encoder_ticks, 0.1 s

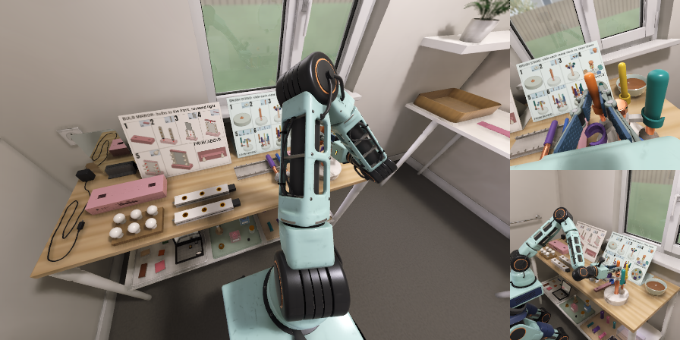R joints 13 47 -59 125 128 95 42, 485 -363 195, 97 -6 -23, -6 -100 1, 18. Torso joints 266. Base. Head -18 47. Camera -4 110 623, 65 -21 -73, -31 -95 0
2201,2587,1377,3466,3503,3125,2527,18,266,0,0,2048,1841,2578

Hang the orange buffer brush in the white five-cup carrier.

2200,2585,1373,3469,3499,3124,2527,0,266,0,0,2048,1842,2579
